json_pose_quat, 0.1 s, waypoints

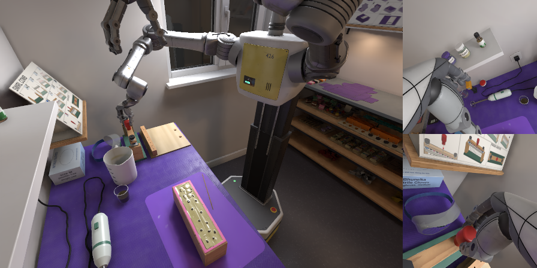R 623 -427 167, 1 1 -100, 36 -93 -1, 22, tips 15 31 134, 26 70 136, 6 68 135, -11 45 63. L 675 -5 606, 0 0 -100, -100 0 0, 104, tips 9 10 133, 25 -112 135, 6 -113 135, -11 -113 131. Base. Camera 893 461 687, -54 -61 -58, -74 67 -1
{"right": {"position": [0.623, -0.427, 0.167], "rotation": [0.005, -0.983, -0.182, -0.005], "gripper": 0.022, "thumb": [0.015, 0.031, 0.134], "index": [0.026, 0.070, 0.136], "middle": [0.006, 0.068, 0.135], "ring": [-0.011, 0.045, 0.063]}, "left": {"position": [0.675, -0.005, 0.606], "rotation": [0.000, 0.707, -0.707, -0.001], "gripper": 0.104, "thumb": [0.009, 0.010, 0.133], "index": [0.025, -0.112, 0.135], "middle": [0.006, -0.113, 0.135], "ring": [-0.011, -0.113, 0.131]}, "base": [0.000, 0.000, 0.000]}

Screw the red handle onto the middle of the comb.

{"right": {"position": [0.624, -0.428, 0.165], "rotation": [0.000, -0.969, 0.247, 0.001], "gripper": 0.008, "thumb": [0.018, 0.063, 0.122], "index": [0.023, 0.052, 0.130], "middle": [0.006, 0.056, 0.130], "ring": [-0.011, 0.046, 0.060]}, "left": {"position": [0.675, -0.006, 0.606]}, "base": [0.000, 0.000, 0.001]}
